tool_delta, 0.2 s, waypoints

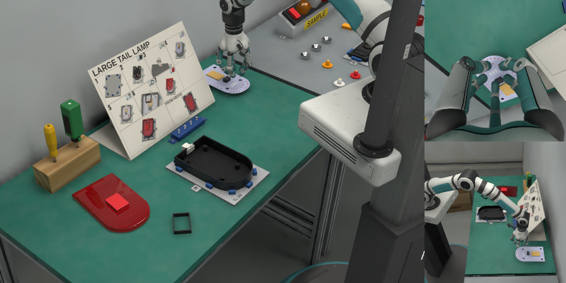R 98 1040 1723, 7 100 -4, -77 8 63, 34, tips 0 -25 147, 23 -7 147, 15 20 147, -14 20 147, -23 -8 146. Base. Camera 1140, 1 62 79, 100 -2 0

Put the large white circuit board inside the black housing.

R469556528499500500501t500501500i501499500m500500501r500500500l499500499 B501500500
